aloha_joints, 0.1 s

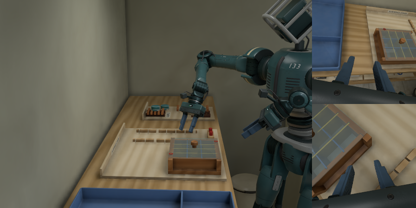R joints 94 81 -115 130 -126 47 42, 419 -282 102, 51 20 -83, 36 -93 0, 43. L joints 43 59 -31 119 -101 65 -3, 489 184 240, 50 -57 -65, -75 -66 0, 40. Torso joints 492. Base. Camera 1399 1127 702, -48 -83 -27, -86 51 -2
[0.750, 1.022, -0.544, 2.084, -1.759, 1.132, -0.044, 0.37, 1.649, 1.417, -2.009, 2.277, -2.193, 0.813, 0.726, 0.39, 0.492, 0.000, 0.000, 0.000]

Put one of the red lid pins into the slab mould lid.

[0.749, 1.024, -0.543, 2.084, -1.757, 1.130, -0.046, 0.37, 1.649, 1.416, -2.008, 2.278, -2.195, 0.815, 0.729, 0.39, 0.492, -0.010, 0.025, -0.079]
